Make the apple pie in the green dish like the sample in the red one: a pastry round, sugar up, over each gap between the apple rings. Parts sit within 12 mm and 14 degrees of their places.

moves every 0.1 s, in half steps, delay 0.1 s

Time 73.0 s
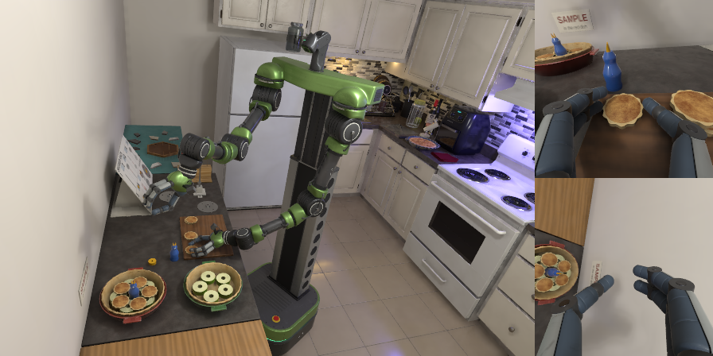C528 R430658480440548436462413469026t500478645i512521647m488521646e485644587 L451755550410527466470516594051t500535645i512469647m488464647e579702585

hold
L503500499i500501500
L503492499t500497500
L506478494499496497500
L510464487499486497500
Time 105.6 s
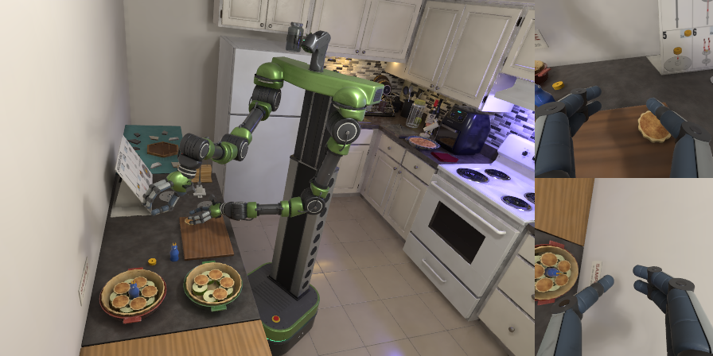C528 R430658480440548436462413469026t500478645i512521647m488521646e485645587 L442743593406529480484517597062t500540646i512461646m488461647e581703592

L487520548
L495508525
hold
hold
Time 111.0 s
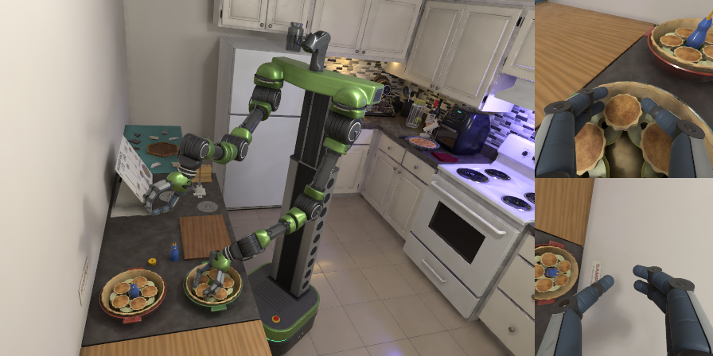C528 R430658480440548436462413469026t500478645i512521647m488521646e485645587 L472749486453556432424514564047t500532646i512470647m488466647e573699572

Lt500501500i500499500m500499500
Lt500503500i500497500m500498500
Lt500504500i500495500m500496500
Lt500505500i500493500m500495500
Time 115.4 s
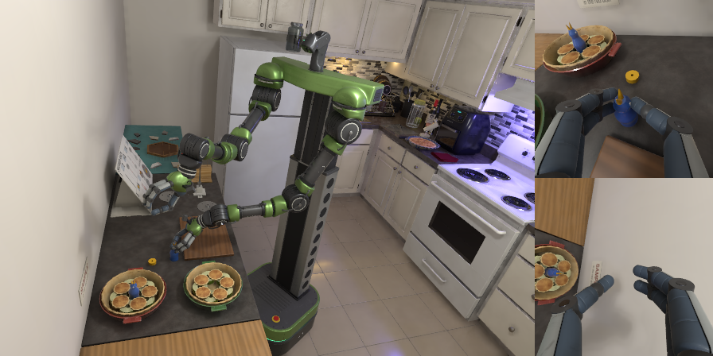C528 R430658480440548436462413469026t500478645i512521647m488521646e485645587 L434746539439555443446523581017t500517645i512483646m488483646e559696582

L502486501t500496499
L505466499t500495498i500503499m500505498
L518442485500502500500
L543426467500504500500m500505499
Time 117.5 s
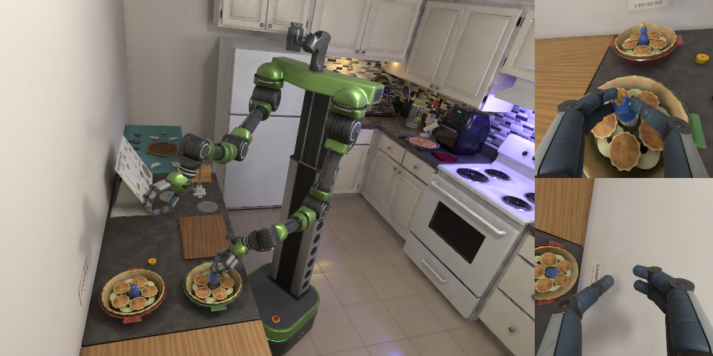C528 R430658480440548436462413469026t500478645i512521647m488521646e485645587 L482733499431555453458523588016t500516645i512484646m488483647e583702577

L501540503
L501544503
L501540503
L501534503t500496499i500503499m500505498
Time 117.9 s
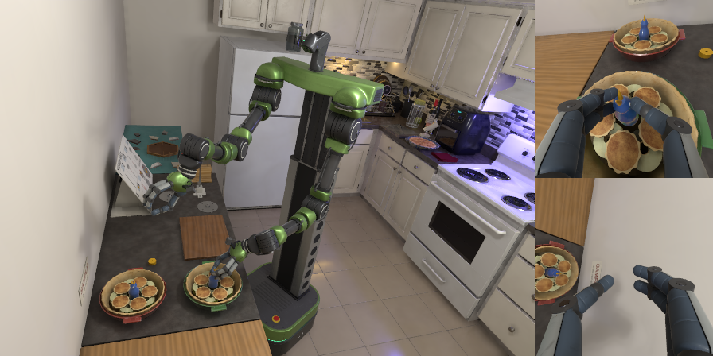C528 R430658480440548436462413469026t500478645i512521647m488521646e485645587 L482739499431555453458523588016t500516645i512484646m488483647e583702577

L501522503t500499500i500501500m500502500
Lt500501500i500499500m500499500
Lt500502500i500498500m500497500
Lt500503500i500496500m500496500
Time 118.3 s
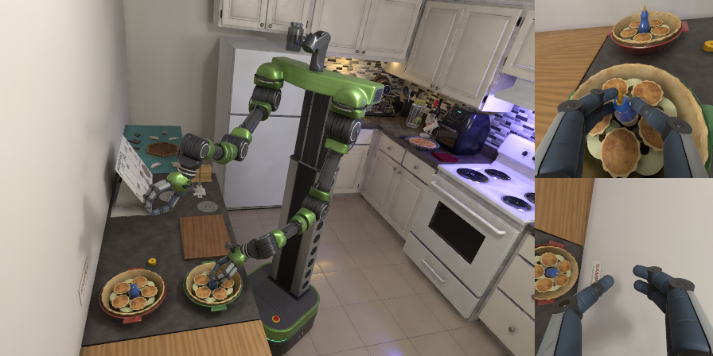C528 R430658480440548436462413469026t500478645i512521647m488521646e485645587 L482743499431555453458523588018t500518645i512484646m488482647e582702577

Lt500504500i500495500m500495500
Lt500508500i500492500m500493500
hold
hold
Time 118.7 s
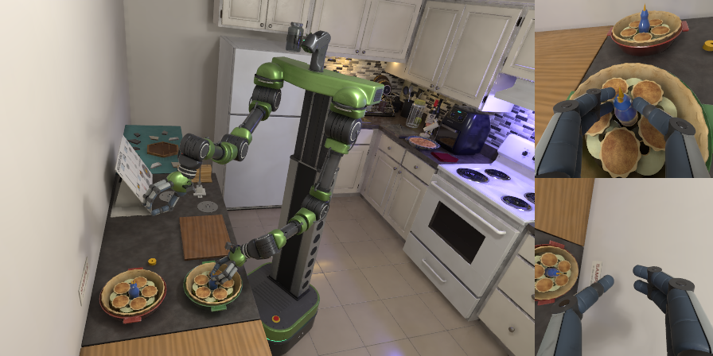C528 R430658480440548436462413469026t500478645i512521647m488521646e485645587 L482744499431555453458523588030t500524645i512478646m488476647e582702577

hold
hold
hold
L518482513
L536464526t500505501i500495501m500496500
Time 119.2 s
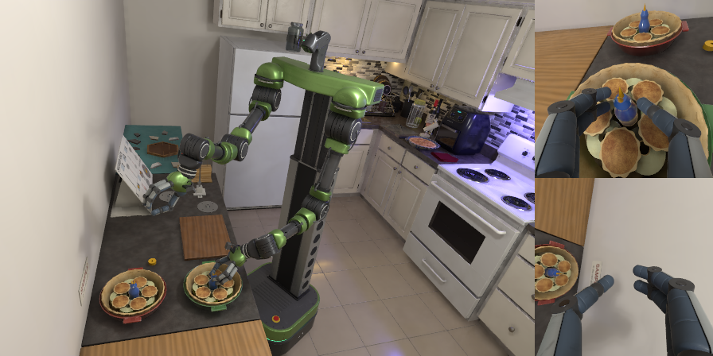C528 R430658480440548436462413469026t500478645i512521647m488521646e485645587 L482743499431555453458523588036t500527645i512475646m488474647e582702577

L558442544t500512500i500487500m500488499
L571426556
L582414565t500508500m500491500
L587410568m500496500
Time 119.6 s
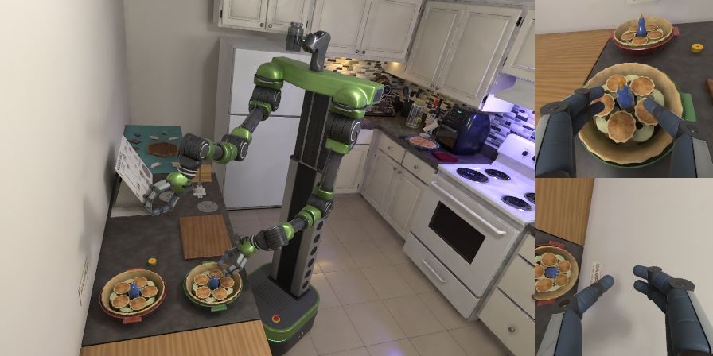C528 R430658480440548436462413469026t500478645i512521647m488521646e485645587 L491734505431555453458523588056t500537645i512464647m488464646e589703584

L588410571i500499500
L586412567
L574424560
L557440548
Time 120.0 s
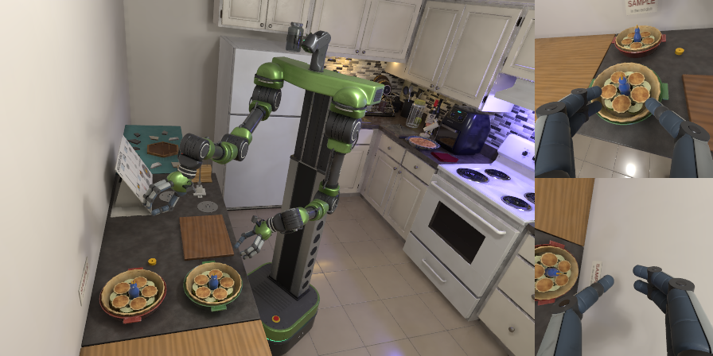C528 R430658480440548436462413469026t500478645i512521647m488521646e485645587 L507718518431555453458523588060t500539646i512462646m488462646e600704599

L535462530
hold
hold
hold
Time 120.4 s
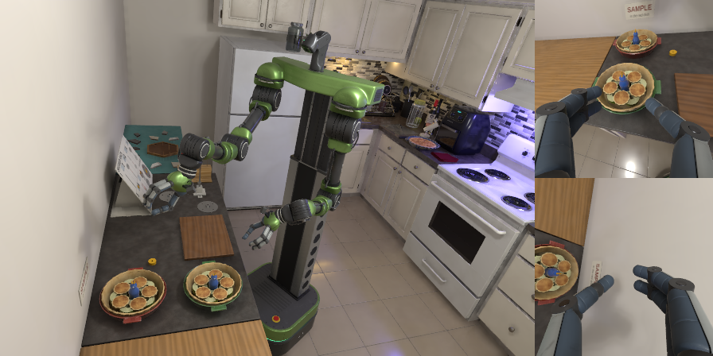C528 R430658480440548436462413469026t500478645i512521647m488521646e485644587 L512713521431555453458523588060t500539646i512462646m488462646e602703602

hold
hold
hold
hold
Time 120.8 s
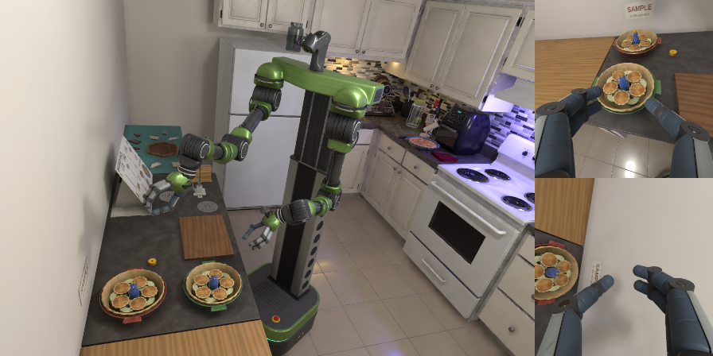C528 R430658480440548436462413469026t500478645i512521647m488521646e485645587 L512714521431555453458523588060t500539646i512462646m488462646e602703602

hold
hold
hold
hold
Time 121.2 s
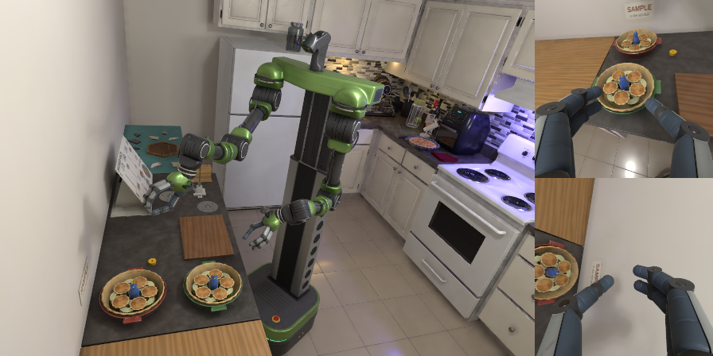C528 R430658480440548436462413469026t500478645i512521647m488521646e485645587 L512714521431555453458523588060t500539646i512462646m488462646e602703602

done
